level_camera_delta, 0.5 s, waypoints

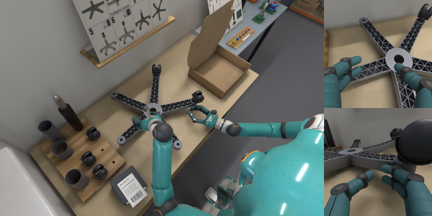R 214 887 517, -85 13 51, 51 -1 86, 13, tips 0 -16 146, 12 14 146, -12 14 146. L -38 783 417, -33 70 63, 88 0 47, 62, tips 0 40 146, 12 -39 147, -12 -40 147. Base. Camera 943, 5 86 51, 100 -6 0

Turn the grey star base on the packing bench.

R493498598500498500500t500500500i500501501m500500500 L356511465501471501501t500500500i500499500m500500500 B500500500
